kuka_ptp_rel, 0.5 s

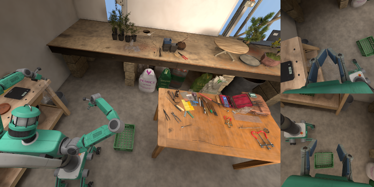R joints 147 63 45 119 132 59 -36, 427 -271 1044, 13 52 -85, 97 -24 0, 59. L joints 156 -7 -2 81 17 -44 162, 646 219 1169, 52 -11 -85, -21 -98 0, 3. Torso joints 245. Base. Camera -215 -743 2086, 63 -3 -78, 2 -100 6

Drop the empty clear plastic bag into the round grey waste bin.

R: PTP_REL {A1 -0.02, A2 0.04, A3 -0.01, A4 -0.03, A5 0.00, A6 0.02, A7 -0.06}
L: PTP_REL {A1 -0.03, A2 -0.05, A3 0.00, A4 -0.05, A5 0.00, A6 -0.02, A7 0.04}
L: GRIP(1.0)
SET_base({forward 140.9, left 1.5, turn_left 1.46})
